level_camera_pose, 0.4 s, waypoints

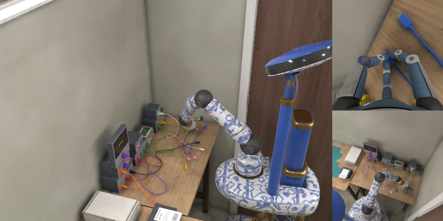R 114 1331 1881, 21 68 71, -20 74 -65, 6, tips 0 -6 144, 13 4 146, -13 4 146. Base. Camera 2189, -2 54 84, 100 4 0
R529833720521568571480574435006t500500500i500500500m500500500 B500500500

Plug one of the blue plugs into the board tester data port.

R529833720520567571481574435040t500479503i512511501m489510501 B500500499
